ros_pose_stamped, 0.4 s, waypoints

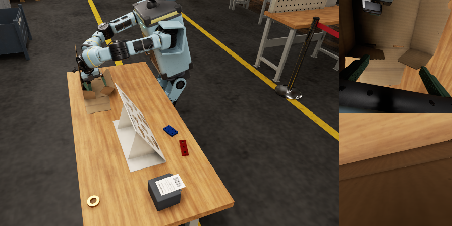R 534 -4 815, 1 0 -100, 0 -100 0, 103. L 491 152 899, -23 3 -97, -97 10 23, 109. Base. Camera 532 1650 1810, -28 -74 -62, -94 33 3
right_pose: {position: {x: 0.5342, y: -0.0039, z: 0.8148}, orientation: {x: 1.000, y: 0.000, z: 0.003, w: 0.002}}
right_gripper: {position: 0.1032}
left_pose: {position: {x: 0.4911, y: 0.1522, z: 0.8985}, orientation: {x: 0.665, y: -0.738, z: -0.087, w: 0.075}}
left_gripper: {position: 0.1092}
base: {forward: 0.0000, left: 0.0000, turn_left: 0.000}

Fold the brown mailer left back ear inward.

right_pose: {position: {x: 0.5298, y: -0.0062, z: 0.7957}, orientation: {x: 1.000, y: 0.005, z: -0.003, w: 0.027}}
right_gripper: {position: 0.1040}
left_pose: {position: {x: 0.4922, y: 0.1521, z: 0.8894}, orientation: {x: 0.667, y: -0.739, z: -0.067, w: 0.060}}
left_gripper: {position: 0.0952}
base: {forward: -0.0004, left: 0.0001, turn_left: 0.000}
